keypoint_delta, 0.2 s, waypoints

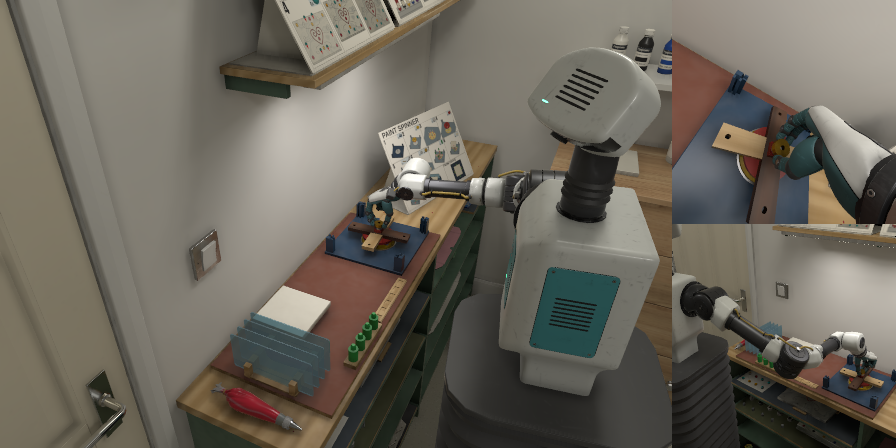R 125 880 1385, 0 100 0, -80 0 60, 21, tips 14 29 124, 23 65 125, 5 65 125, -9 40 60, -20 39 55. Base. Camera 970, -1 54 84, 100 1 0

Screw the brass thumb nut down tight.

R499499500482500502519500496t504525491i498486496m500486494r500500498l500500499 B500500500
